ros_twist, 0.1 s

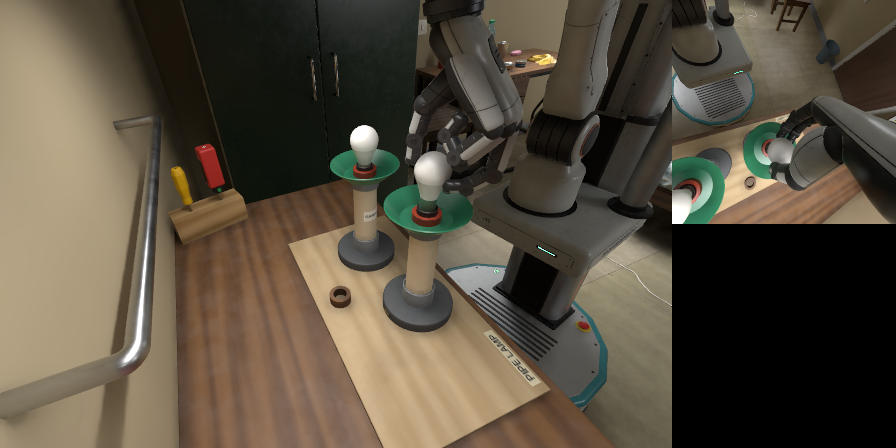R 528 41 319, 19 -38 -91, -44 79 -42, 46, tips 22 34 176, 34 101 178, 9 101 178, -14 61 79, -31 59 72. Base. Camera 889 346 555, -42 -69 -59, -83 56 -6

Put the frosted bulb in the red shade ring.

twist: {linear: {x: 0.002, y: -0.006, z: -0.038}, angular: {x: 0.00, y: 0.00, z: 0.00}}
gripper: {position: 0.031}
thumb: {thumb_x: 0.000, thumb_y: 0.000, thumb_z: 0.000}
index: {index_x: 0.000, index_y: 0.000, index_z: 0.000}
middle: {middle_x: 0.000, middle_y: 0.000, middle_z: 0.000}
ring: {ring_x: 0.000, ring_y: 0.000, ring_z: 0.000}
little: {little_x: 0.000, little_y: 0.000, little_z: 0.000}
cmd_vel: {linear: {x: 0.000, y: 0.000}, angular: {z: 0.00}}
